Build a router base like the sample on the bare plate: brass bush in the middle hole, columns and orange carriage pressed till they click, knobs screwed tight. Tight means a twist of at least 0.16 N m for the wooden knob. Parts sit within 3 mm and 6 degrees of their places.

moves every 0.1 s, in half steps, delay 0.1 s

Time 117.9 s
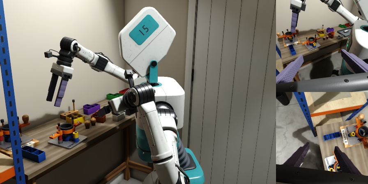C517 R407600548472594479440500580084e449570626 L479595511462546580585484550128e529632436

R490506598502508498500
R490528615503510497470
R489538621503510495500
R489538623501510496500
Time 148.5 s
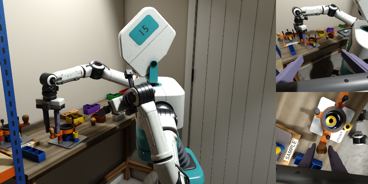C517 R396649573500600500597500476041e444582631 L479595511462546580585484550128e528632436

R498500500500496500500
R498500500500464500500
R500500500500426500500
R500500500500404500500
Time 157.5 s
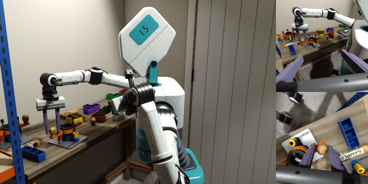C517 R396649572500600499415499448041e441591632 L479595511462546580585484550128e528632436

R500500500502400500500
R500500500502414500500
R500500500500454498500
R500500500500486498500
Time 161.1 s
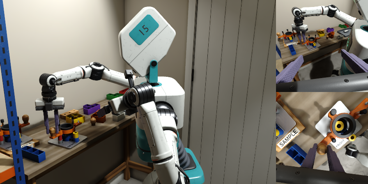C517 R396649572500600501599500510032e443583630 L479595511462546580585484550128e529632436

hold
R500500502500502500490
R500500502500502500490
R500500500500502500490
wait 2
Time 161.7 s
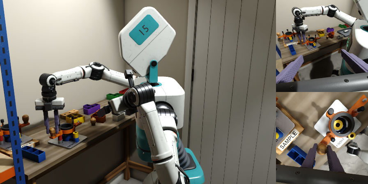C517 R396649572500600501600500508032e443583630 L479595511462546580585484550128e529632436

hold
R502500502500508500500
R502502502500524500500
R500504500500536500500
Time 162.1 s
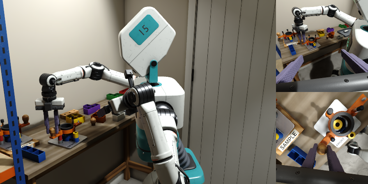C517 R396649572500600500600500504031e443583630 L479595511462546580585484550128e529632436

R500504500500542500500
R502504500500538500500
R502502502500524500500
R502500500
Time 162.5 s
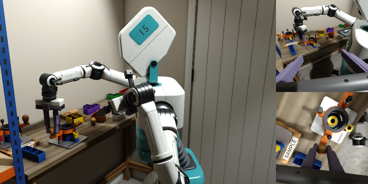C517 R396649572500600500598500479032e444583630 L479595511462546580585484550128e528632436

R502500500
hold
hold
R502500500500502500515
hold
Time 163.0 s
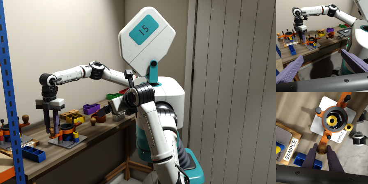C517 R396649572500600500597500478031e444583631 L479595511462546580585484550128e529632436

hold
hold
hold
hold
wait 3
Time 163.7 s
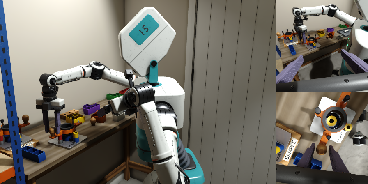C517 R396649573500600500597500477046e444583631 L479595511462546580585484550128e529632436

hold
R500492500
R500472500
R502448502500496500504
R506428512500488500500
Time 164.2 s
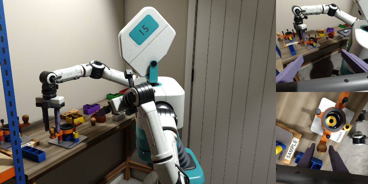C517 R396645573500600500597500477046e444581630 L479595511462546580585484550128e529632436

R513424523500474500500
R521446542500456500500
R530474558502438498500
R535494570502426498500
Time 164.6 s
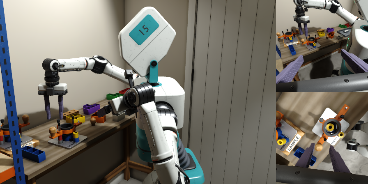C517 R400632579500600500600500503050e447575635 L479595511462546580585484550128e529632436

R538504574500420500500
R540506575500418500500
R540506577500418498500e527510582
R540506575500416498500
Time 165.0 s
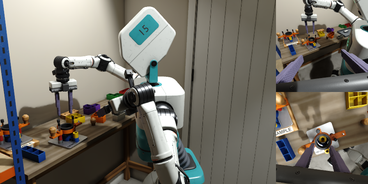C517 R408632596499600500581501559050e450576654 L479595511462546580585484550128e528632436

R538506574500416498500
R538506574502416498500
R538506576502416498500
R540506577500418498500
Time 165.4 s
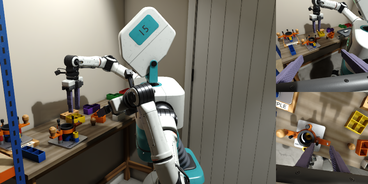C517 R417634612499600500529500596050e457580671 L479595511462546580585484550128e529632436

R540508575500418498500
R540508575500416500500
R540506577500416500500e555524556
R538506574502416498500e554522549
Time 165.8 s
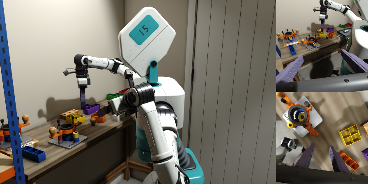C517 R426635629499600499467500595050e468587686 L479595511462546580585484550128e528632436

R537512570502420498500e555526545
R533530563500430498500
R525552551500446498500
R516574530500466500500
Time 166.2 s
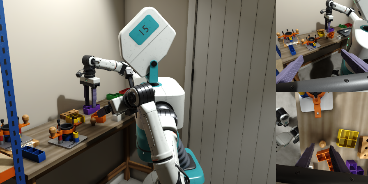C517 R433640644499600499422500563050e480593697 L479595511462546580585484550128e528632436

R507580514500482500500
R503566505
R500542500
R500518500
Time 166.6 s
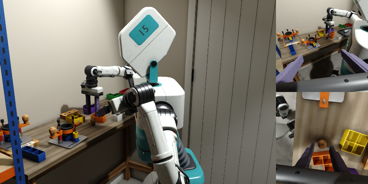C517 R435655647500600499415500553050e486600701 L479595511462546580585484550128e529632436

R500504500
hold
hold
R500518500
R498536500502500500500
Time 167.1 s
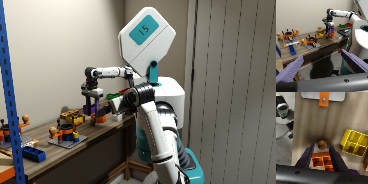C517 R435657647500600499415500553050e486601701 L479595511462546580585484550128e528632436

R500542500502498498500
R498536500
R500522500
hold
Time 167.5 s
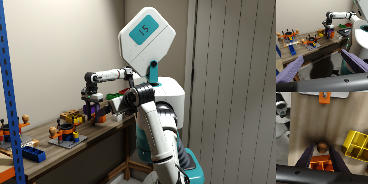C517 R435665647500600501415500552050e486603701 L479595511462546580585484550128e528632436

hold
R500500500500500500460
R500500500500500500460
R500500500500500500460
hold
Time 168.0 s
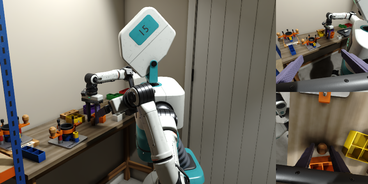C517 R435666647500600500415500552050e486603701 L479595511462546580585484550128e528632436

R500500500500500500467
hold
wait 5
R500480500
R500456500
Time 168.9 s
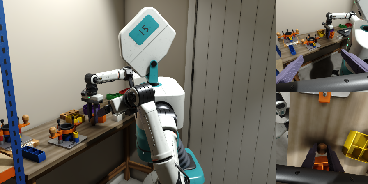C517 R435666647500600500415500552032e486603701 L479595511462546580585484550128e528632436

R497432495500492500500
R496420491500482500500e486470491
R491430484500464500500
R487450477500448500500
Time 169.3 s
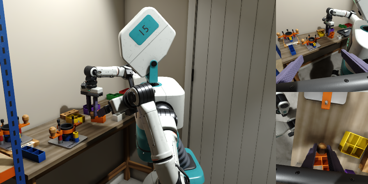C517 R434652646500600500412500547032e484599700 L479595511462546580585484550128e528632436

R485472468500432498500
R484482463500422500500
R482488463500420500500
R482488463500420500500
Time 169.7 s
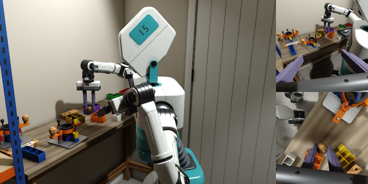C517 R431644639500600500400500500032e477595695 L479595511462546580585484550128e528632436

R482490463500418500500e470486477
R482488463500418502500
R482486463500418502500
R482488463500418500500
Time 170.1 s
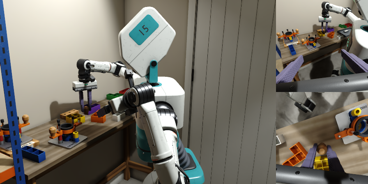C517 R427642631500600500419500442032e470593690 L479595511462546580585484550128e528632436

R482490463500418500500
R482488463500418500500
R482488463500420500500e472490469
R483490465500424500500
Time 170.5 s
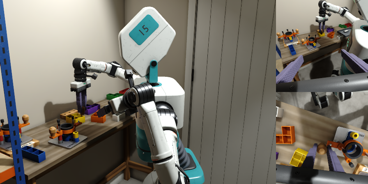C517 R423639623500600500468500405032e463592683 L479595511462546580585484550128e528632436

R486494472500436502500
R488502479500452502500
R493516486500470500500
R497530493500484500500
